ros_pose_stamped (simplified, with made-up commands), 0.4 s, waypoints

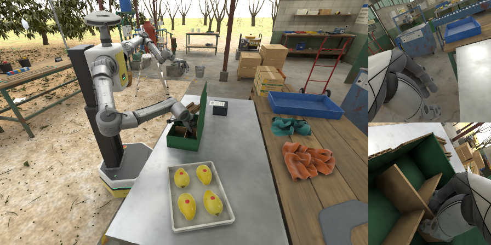R 577 -381 48, 34 -5 -94, 21 98 2, 0, tips 17 43 134, 25 59 135, 7 58 135, -11 47 60. L 593 305 220, 27 -24 -93, -96 -8 -26, 20, tips 15 -32 135, 25 -69 135, 6 -69 135, -11 -43 71. Base. Camera 456 -1252 679, 7 83 -55, 100 -9 -1
right_pose: {position: {x: 0.5771, y: -0.3807, z: 0.0481}, orientation: {x: 0.108, y: 0.979, z: -0.007, w: 0.174}}
right_gripper: {position: 0.0000}
right_thumb: {thumb_x: 0.0173, thumb_y: 0.0432, thumb_z: 0.1341}
right_index: {index_x: 0.0251, index_y: 0.0593, index_z: 0.1349}
right_middle: {middle_x: 0.0066, middle_y: 0.0580, middle_z: 0.1349}
right_ring: {ring_x: -0.0110, ring_y: 0.0469, ring_z: 0.0601}
left_pose: {position: {x: 0.5930, y: 0.3048, z: 0.2196}, orientation: {x: -0.713, y: 0.676, z: -0.184, w: 0.007}}
left_gripper: {position: 0.0204}
left_thumb: {thumb_x: 0.0155, thumb_y: -0.0320, thumb_z: 0.1345}
left_index: {index_x: 0.0255, index_y: -0.0687, index_z: 0.1354}
left_middle: {middle_x: 0.0065, middle_y: -0.0685, middle_z: 0.1350}
left_ring: {ring_x: -0.0108, ring_y: -0.0434, ring_z: 0.0712}
base: {forward: 0.0000, left: 0.0000, turn_left: 0.000}

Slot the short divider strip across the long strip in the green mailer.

right_pose: {position: {x: 0.5769, y: -0.3806, z: 0.0442}, orientation: {x: 0.108, y: 0.979, z: -0.008, w: 0.174}}
right_gripper: {position: 0.0022}
right_thumb: {thumb_x: 0.0170, thumb_y: 0.0414, thumb_z: 0.1332}
right_index: {index_x: 0.0256, index_y: 0.0615, index_z: 0.1350}
right_middle: {middle_x: 0.0067, middle_y: 0.0604, middle_z: 0.1352}
right_ring: {ring_x: -0.0110, ring_y: 0.0470, ring_z: 0.0601}
left_pose: {position: {x: 0.5935, y: 0.3046, z: 0.2192}, orientation: {x: -0.713, y: 0.676, z: -0.184, w: 0.006}}
left_gripper: {position: 0.0207}
left_thumb: {thumb_x: 0.0159, thumb_y: -0.0320, thumb_z: 0.1336}
left_middle: {middle_x: 0.0064, middle_y: -0.0685, middle_z: 0.1350}
left_ring: {ring_x: -0.0108, ring_y: -0.0434, ring_z: 0.0711}
